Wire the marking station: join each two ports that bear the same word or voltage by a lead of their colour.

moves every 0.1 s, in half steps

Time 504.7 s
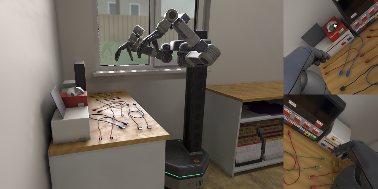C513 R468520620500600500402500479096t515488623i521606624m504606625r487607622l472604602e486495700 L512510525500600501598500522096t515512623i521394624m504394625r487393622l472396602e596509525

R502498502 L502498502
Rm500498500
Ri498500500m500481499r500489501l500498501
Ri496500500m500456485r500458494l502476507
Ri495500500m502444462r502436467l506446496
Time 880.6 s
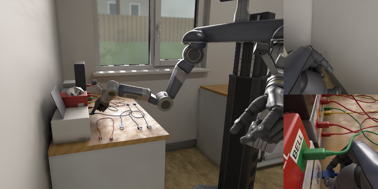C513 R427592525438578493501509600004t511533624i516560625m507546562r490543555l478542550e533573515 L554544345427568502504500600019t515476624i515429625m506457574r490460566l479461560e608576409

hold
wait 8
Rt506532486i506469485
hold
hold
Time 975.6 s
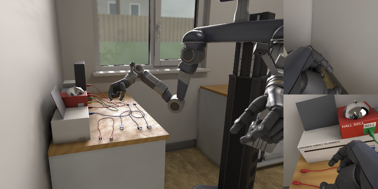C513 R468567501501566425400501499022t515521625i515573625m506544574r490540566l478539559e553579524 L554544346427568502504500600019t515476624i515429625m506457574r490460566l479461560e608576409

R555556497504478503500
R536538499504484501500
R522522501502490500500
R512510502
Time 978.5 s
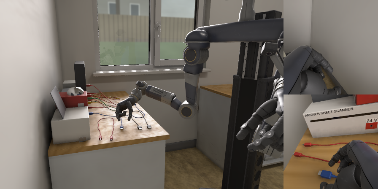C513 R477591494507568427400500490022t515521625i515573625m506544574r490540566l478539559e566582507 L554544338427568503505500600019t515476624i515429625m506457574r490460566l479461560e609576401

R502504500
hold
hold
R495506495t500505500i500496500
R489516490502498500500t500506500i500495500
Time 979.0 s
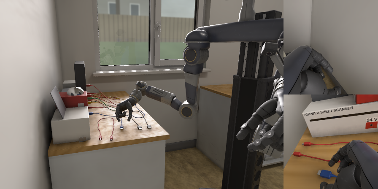C513 R476592494507568427400500490021t515522625i515572625m506544574r490540566l478539559e566582507 L555544338427568503505500600019t515476624i515429625m506457574r490460566l479461560e609576401

R487524490i500495500
R491526493t500505500i500495500
R495524495t500505500i500495500
R498520498t500505500i500495500
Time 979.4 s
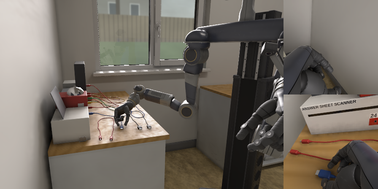C513 R474598492508568428401500489011t515529625i515566626m506544574r490540566l478539559e566582507 L554544338427568503505500600019t515476624i515429625m506457574r490460566l479461560e609576401

Rt500505500i500494500
R502502500t500505500i500494500
Rt500501500i500498500
Rt501512496i502488496m500500499r500500498l501500499
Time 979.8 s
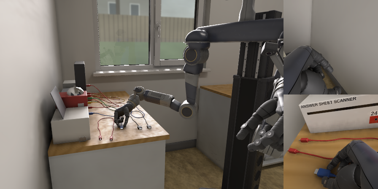C513 R474599492508569428401500489006t515532625i515562626m506544574r490540566l478539559e566582507 L555544338427568503505500600019t515476624i515429625m506457574r490460566l479461560e609576401

Rt502524491i504477490m500500497r500500497l501500497
Rt503532485i506469484
R502498500t502524490i504477490m500500497r500500497
R502490500t501516494i503486494m500500497r500500497l501501498
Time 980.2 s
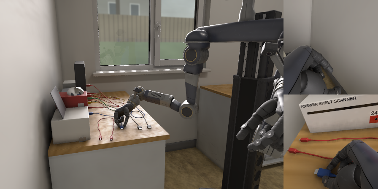C513 R474599492508569428401500489003t515534624i517560625m506544571r490540563l479539556e566582507 L555544338427568503505500600019t515476624i515429625m506457574r490460566l479461560e609576401

R500478498500502500500t501514495i501487495m500500497l501501498
R498464500500510502500t502513496m500500497r500500497l500501498
R495454503500518502500t503513496m500500497r500500497l500500498
R494456513500532500500
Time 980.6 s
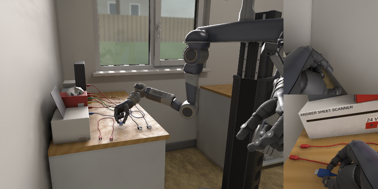C513 R473593492502569427400500497004t515533624i515561625m506544568r490540560l479540554e567582506 L554544338427568503505500600019t515476624i515429625m506457574r490460566l479461560e609576401

R493462521500542500500m500500497r500501497l500501498
R493466525500546500500
R491468525500548500500m500500497l500501498
R490470527500548500500
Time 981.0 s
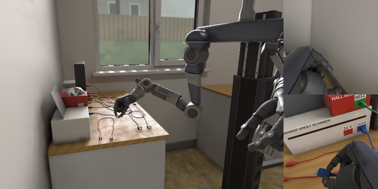C513 R470585497478569431405500530004t515533624i515561625m507544565r490541557l478541552e573582500 L555544338427568503505500600019t515476624i515429625m506457574r490460566l479461560e609576401

R491474533500548500500m500501498r500501499
R494484548500548502500
R494494562500548502500
R495498570500548500500r499502499
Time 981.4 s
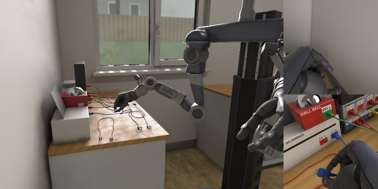C513 R467581508454568443422500562005t515533624i515561625m507545563r490541556l478541551e577582497 L555544338427568503505500600019t515476624i515429625m506457574r490460566l479461560e609576401

R495498570500548500500t502516495i503485495
R493498570500548500500t502519493i503482493
R491502569500546500500t503522492i504479492
R486510571500542500500t502514495i502486495
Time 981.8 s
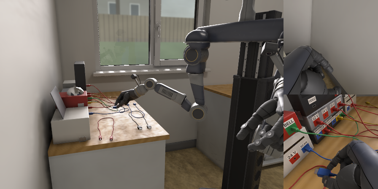C513 R464582524437568463449500586004t516534624i516561625m507545563r490543556l478542551e577582497 L555544338427568503505500600019t515476624i515429625m506457574r490460566l479461560e609576401

R482520572500538500500t502515495i502485495
R478528574500534500500t501513496i500486495
R471532569500528500500
R451530546500520500500t502515495i502484495
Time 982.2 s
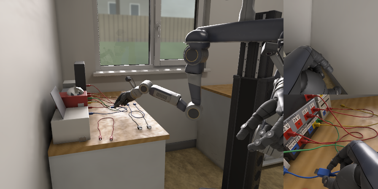C513 R459587540430568479472500596005t515533624i515561625m507545563r489543556l478541551e572583501 L555544338427568503505500600019t515476624i515429625m506457574r490460566l479461560e609576401

R433526519500512500500t502519493i503481493e449496548
R423518500500506500500t503522492i504478492
R420510493502504500500t503525490i505476489
R418502491t503527488i505473487
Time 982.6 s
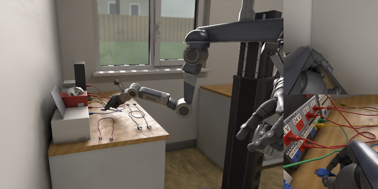C513 R442592542429569484477500597004t516534624i515561625m507545562r489543556l478541551e559581511 L554544338427568503505500600019t515476624i515429625m506457574r490460566l479461560e609576401

R423500502t504530486i506470485
R439498516502502498500t503531486
R458498527504502499500
R474498525504502499500t503528488i505473487
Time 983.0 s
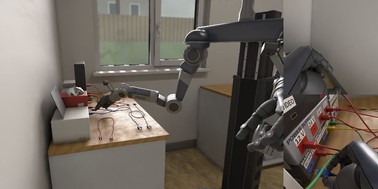C513 R428592544429569486478498598004t515534624i516560625m507545562r489543556l478541551e546577517 L554544338427568503505500600019t515476624i515429625m506457574r490460566l479461560e609576401

R488498516504502499500t502520493i503480493l500501500
R497498508t501514495i502486495
hold
Rt502515496i503484495
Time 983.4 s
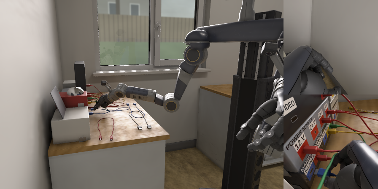C513 R426592546430570488479496598005t515533624i515561625m507545562r489543556l478542551e544576518 L555544338427568503505500600019t515476624i515429625m506457574r490460566l479461560e609576401

hold
R502498500
R498496498502502500500
R496496497504502501500
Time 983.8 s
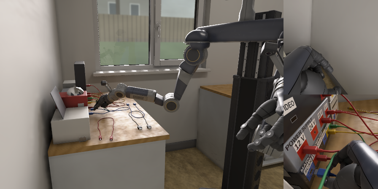C513 R426592547430570489480496598005t515533625i516561626m507545562r489543556l478542551e544575518 L554544338427568503505500600019t515476624i515429625m506457574r490460566l479461560e609576401

R495496495
R495496495i502484494
R494498497500502500500t501518494i502482494
R492500499t502521492i503479492
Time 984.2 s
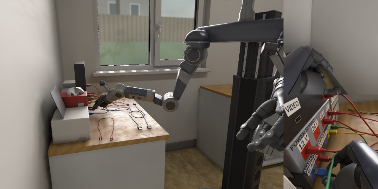C513 R424592546430570490481495598005t515533625i516561626m507545562r489543556l478542551e542575518 L554544338427568503505500600019t515476624i515429625m506457574r490460566l479461560e609576401

R492500497498502500500t502520493i503481493
R494498497496504499500t502521493i504479492
R495498495490506499500t503524491i504476490
R495498495484506498500t504527489i505473488
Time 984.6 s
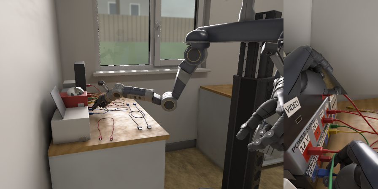C513 R423592546430570490485499599004t514534624i519561626m507545562r489543556l478542551e540574518 L555544338427568503505500600019t515476624i515429625m506457574r490460566l479461560e609576401

R493498493484504498500t505529487i502470485e483490510
R491496491490502499500t505531485i498468483
Rt507531486i504467483
R495500495498498500500
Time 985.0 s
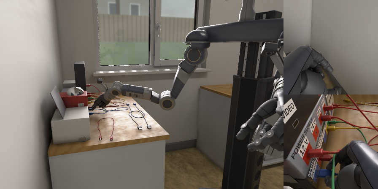C513 R422592546430570487488506599002t510536624i517561626m507545562r489543556l478542551e538573519 L555544338427568503505500600019t515476624i515429625m506457574r490460566l479461560e609576401

hold
hold
R495502489489504507500t509535483i507463481
R494502487480508513500t510538481i508461478
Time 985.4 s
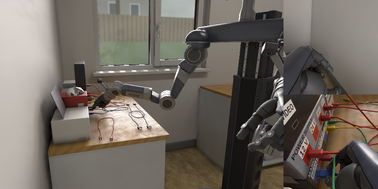C513 R422592545429569486490510599002t509536624i516561626m507545562r489543556l478542551e538573519 L555544338427568503505500600019t515476624i515429625m506457574r490460566l479461560e609576401

R490502485479508517500t510538480i508460477
R488500482483508518500t511538480
R487500480486508516500
R485498480488506515500
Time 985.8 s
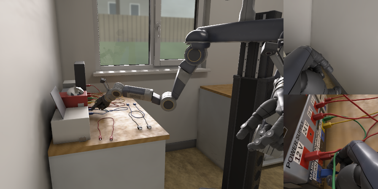C513 R421592544420558484496521598000t507539622i516563626m507545562r489543556l478542551e539574517 L555544338427568503505500600019t515476624i515429625m506457574r490460566l479461560e609576401

R484498484493504509500
R486498484495502503500
hold
Rt513531483i508455476
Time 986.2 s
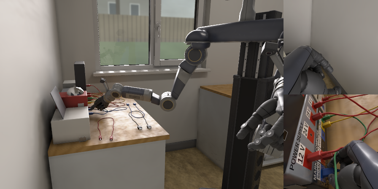C513 R420591544418555486500524597000t506543621i516566627m507545562r489543556l478542551e538574516 L555544338427568503505500600019t515476624i515429625m506457574r490460566l479461560e609576401

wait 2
R494500497500498502500t513527487i507458479m500500501r500500501l501499501
R497502506500500500500t511511496i503473490m500499505r500499502l501498503
R499502510t510492502i500493497m500498508r500499505l501498504
R499502508t510487503i500502499m500499506r500498505l500498505
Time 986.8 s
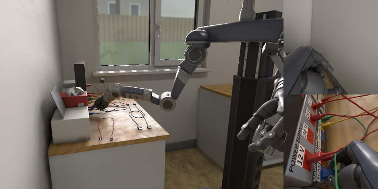C513 R420591545418555486500524597001t506538622i515563626m507544567r490542558l478541553e538574516 L555544338427568503505500600019t515476624i515429625m506457574r490460566l479461560e609576401

Rt511487502r500499505
Rt507491501i500504500m500500502r500499504
Rt502496501m500500502r500500505l501500502
Rt501498501i500502500
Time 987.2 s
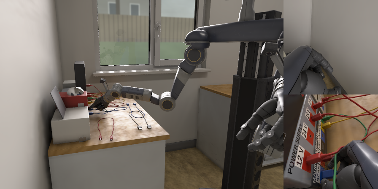C513 R420592545418555486500524597013t516527624i515566625m507543571r490541564l478539557e538574516 L555544338427568503505500600019t515476624i515429625m506457574r490460566l479461560e609576401

Rm499500502r500500502l501500502
Rm499500502l500500502
Rt500496500i499505500m500500502l500500502
Rt500495500
Ri499505500l501500501
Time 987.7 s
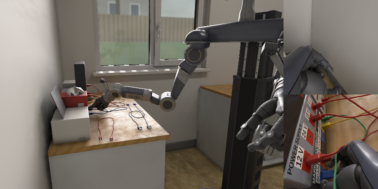C513 R420592545418555486500524597017t516525624i515570625m506543574r490541566l478539560e538574517 L555544338427568503505500600019t515476624i515429625m506457574r490460566l479461560e609576401

R502498500t500496500
R504496499
R514492500t500501500i501500500
R528486502t500510499i501492499m500500499r500500498l500500498
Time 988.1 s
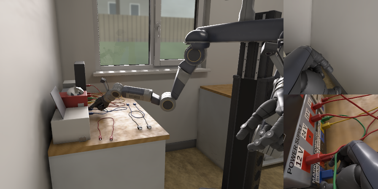C513 R421591545418555486500524597021t515522624i515572625m507543574r490541566l479539560e539574516 L554544338427568503505500600019t515476624i515429625m506457574r490460566l479461560e609576401

R552480501t501516497i502486497m500500497r500500497
R577478500t501517496i502484496l501500497
R603478498t501511497i501490498m500500497r500500497l501500497
R618478492t499488503i498510503m500500502r500500502l500500502
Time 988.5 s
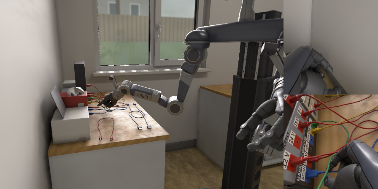C513 R437587545418555486500524597000t516539621i517556622m507543571r490541563l479539557e552579512 L554544338427568503505500600019t515476624i515429625m506457574r490460566l479461560e609576401

R616468475t499484503r500500502l500500502
R605454456
R584450429m499500502r500500501l500500501
R563450408500498498500
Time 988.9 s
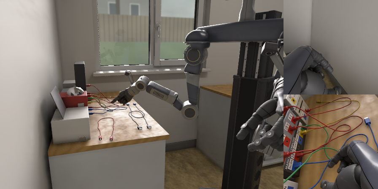C513 R459578536418555486500524597017t515524624i515569626m507543573r490541565l479539559e569583503 L555544338427568503505500600019t515476624i515429625m506457574r490460566l479461560e609576401

R541438405502486498500
R521420416504474499500
R503404430504460499500e443496533
R492396440506450499500
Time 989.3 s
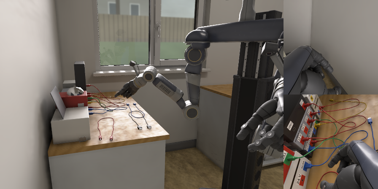C513 R465562517422556473483522596018t515523624i515569626m506543574r490540566l478539560e566582505 L555544338427568503505500600019t515476624i515429625m506457574r490460566l479461560e609576401

R495414449508446499500
R501440450508444499500
R507468450508444501500
R511488451508446503500
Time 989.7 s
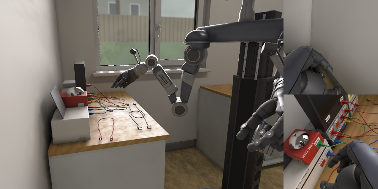C513 R465549505439559448446517583018t515523624i515569626m506543574r490540566l478539560e554580512 L554544338427568503505500600019t515476624i515429625m506457574r490460566l479461560e609576401

R513496451507446505500
R513498451507444505500
R513498451508444503500
R513498451510446503500
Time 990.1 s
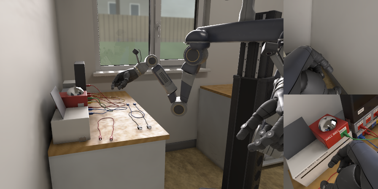C513 R468548493462562431417510555018t515523624i515569626m506543574r490540566l478539560e554580513 L555544338427568503505500600019t515476624i515429625m506457574r490460566l479461560e609576401

R513500451510446503500e481490522
R507506448508446503500e481490522
R489536448505452505500e493496507
R469570445503456505500
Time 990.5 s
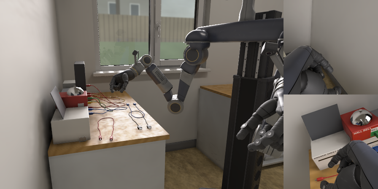C513 R470552482489566425402505519018t515523624i515569626m506543574r490540566l479539560e551578517 L555544338427568503505500600019t515476624i515429625m506457574r490460566l479461560e609576401

R457592448503462505500
R450600449503466505500
R450604451501468504500
R452604453501472504500
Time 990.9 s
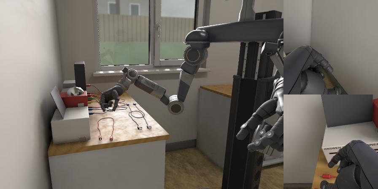C513 R460573470509567426400503491018t515523624i515569626m506543574r490540566l479539560e549578515 L554544338427568503505500600019t515476624i515429625m506457574r490460566l479461560e609576401

R465592463501480504500
R479574473501488504500
R492550483502494502500
R501530490
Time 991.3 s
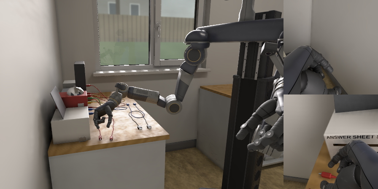C513 R454590464516568428402501479018t515523624i515569626m506543574r490540566l478539560e546577514 L554544338427568503505500600019t515476624i515429625m506457574r490460566l479461560e609576401

R503514496
hold
hold
hold
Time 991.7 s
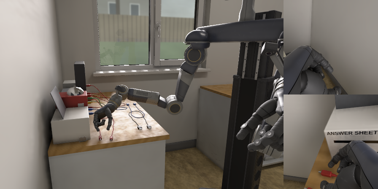C513 R455592463516568428402501479018t515523624i515569626m506543574r490540566l478539560e547578514 L555544338427568503505500600019t515476624i515429625m506457574r490460566l479461560e609576401

R495506493t499504501i500494500
R490516486500500502500
R490522486t500505500i501493499
R491526489t501506500i501493500
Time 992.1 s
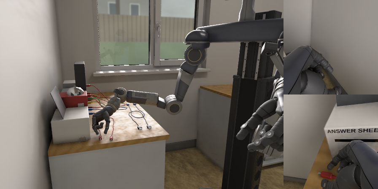C513 R452596461515568428402500479010t515528625i516563625m506543574r490540566l478539560e546577513 L554544338427568503505500600019t515476624i515429625m506457574r490460566l479461560e609576401

R495524493t500506500
R498520498i500495500
R502512500t500505500i501494500
Rt500506500i500495500
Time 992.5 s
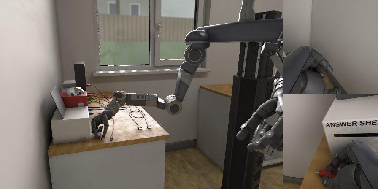C513 R452599460515568428402500479003t515533625i516558626m506543574r490540566l478539560e545577513 L555544338427568503505500600019t515476624i515429625m506457574r490460566l479461560e609576401

R502500500502500500500t500505498i501495498
Rt501513495i502487494m501500498r500500498l500500498
Rt502521491i504479490m501500497r500500497l501500497
Rt501520493i503481492
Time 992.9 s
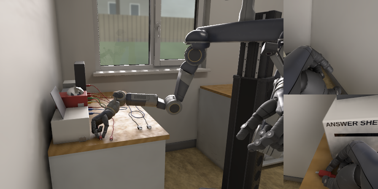C513 R452599460515569429402500479001t516534624i516556625m507543572r490540564l479539557e545577513 L555544338427568503505500600019t515476624i515429625m506457574r490460566l479461560e609576401

R502498500t500512496i502489496m500500497r500500497l501501497
Rt500510497i502491497m500500497r500500497
R502496502m500500497l501500498
R502486502m500500497r500500497l500500498
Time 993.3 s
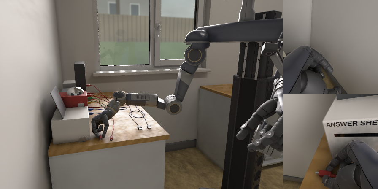C513 R452599460515569429402500479001t515534624i517557626m507543569r490540561l479540555e545577513 L554544338427568503505500600019t515476624i515429625m506457574r490460566l479461560e609576401

R501472504e497496510
R505450511500504500500i501490496m500500497r500501497l500500498e498496512
R510430517500510500500
R515410526500516500500m500500497r500501498l500501498
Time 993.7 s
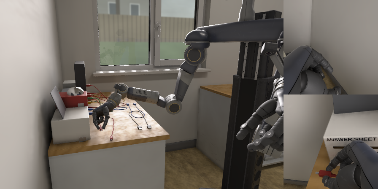C513 R453587463511569428401500484001t515534624i516557625m507543566r490541558l479540553e546577514 L554544338427568503505500600019t515476624i515429625m506457574r490460566l479461560e609576401

R520396533500522500500t501511497i501489496r500501498
R523390537500524500500t501513496i502486495m500501498
R523392535500524500500t502516495i503484494r500501499l500501499
R521392535500524500500t502518494i503482493m500501499r499502499
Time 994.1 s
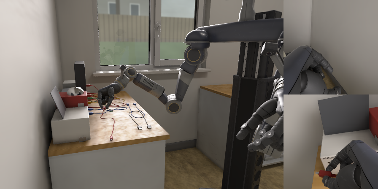C513 R457563471498569428400500503002t515534624i516557625m507544564r490542556l478541551e546577515 L555544338427568503505500600019t515476624i515429625m506457574r490460566l479461560e609576401

R521396537500526500500t503520493i504480492e471484522
R514420544500532500500t503522491i504478490
R505450551500540500500
R497474554500546500500t502519493i503482492
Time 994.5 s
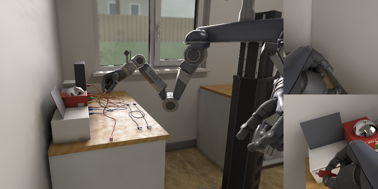C513 R458548482478569431405499530001t515535624i517556625m507545563r490543556l478542551e543575518 L555544338427568503505500600019t515476624i515429625m506457574r490460566l479461560e609576401

R491490553500548500500t502516495i502483493m500500499
R489500551500548500500t502514496i502486495
R491500551500548500500t502512497i502488496
R491498551500548500500t503515495i503486494
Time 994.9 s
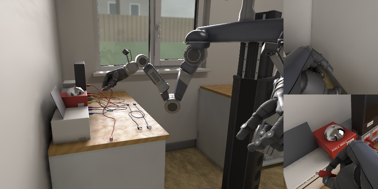C513 R454548493455569443422500562002t514534624i516557626m507545562r490543556l478542551e545576516 L554544338427568503505500600019t515476624i515429625m506457574r490460566l479461560e609576401

R489500551500548500500t503517494i503483493
R487504551500548500500t502514495i502485494
R485512548502548500500t502512496i501488495e496498497
R478544541502544500500t502511496i502489496
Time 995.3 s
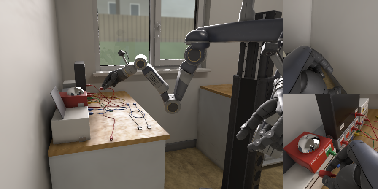C513 R450550505437569463449499586002t515534624i516557625m507545562r490543556l478542551e544576514 L555544338427568503505500600019t515476624i515429625m506457574r490460566l479461560e609576401

R471578536500540500500t502510497i502490497
R468598528500534500500t502511497
R466604526500532500500t502513496i502486495
R467604524500530500500t502516495i502484494
